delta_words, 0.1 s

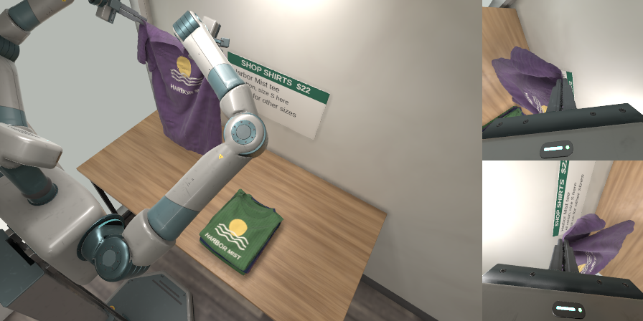R -62 547 935, 24 66 71, -38 74 -56, 3. L -377 549 1154, 59 66 47, 38 -74 56, 3. Base. Camera 1319, 3 78 63, 100 -4 0

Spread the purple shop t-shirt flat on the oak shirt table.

R right 9 up 7 near 23 tipaway 1 open 2 L right 9 up 12 near 23 tipaway 1 open 2 B499498500
